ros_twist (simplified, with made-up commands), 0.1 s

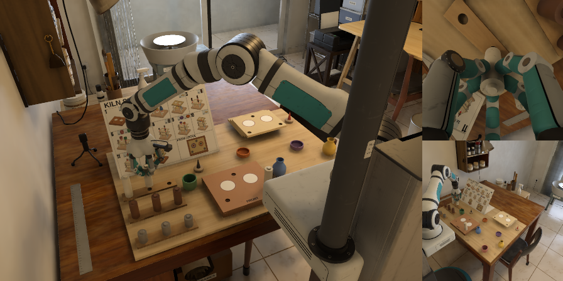R 565 445 110, 1 1 -100, 9 100 1, 21, tips 0 -19 144, 17 -6 144, 11 15 144, -11 15 144, -18 -6 144. Base. Camera -374 554 860, 77 -29 -57, -38 -93 -4

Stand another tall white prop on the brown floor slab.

twist: {linear: {x: -0.031, y: -0.154, z: 0.135}, angular: {x: 0.00, y: 0.00, z: 0.00}}
gripper: {position: 0.006}
thumb: {thumb_x: 0.000, thumb_y: 0.000, thumb_z: 0.000}
index: {index_x: 0.000, index_y: 0.000, index_z: 0.000}
middle: {middle_x: 0.000, middle_y: 0.000, middle_z: 0.000}
ring: {ring_x: 0.000, ring_y: 0.000, ring_z: 0.000}
little: {little_x: 0.000, little_y: 0.000, little_z: 0.000}
cmd_vel: {linear: {x: 0.000, y: 0.000}, angular: {z: 0.00}}
